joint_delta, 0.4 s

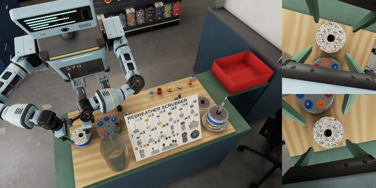R joints 103 48 -90 112 83 -71 -27, 457 -162 109, -1 24 -97, 100 1 0, 106. L joints 93 9 -77 92 68 -86 -11, 459 -69 114, 0 -24 -97, -100 -1 1, 106. Torso joints 395. Base. Camera 1072 119 1084, -60 16 -78, 31 95 -5

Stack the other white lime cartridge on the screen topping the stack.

R497499499498496503501500 L493498496494491509498500 B500500500
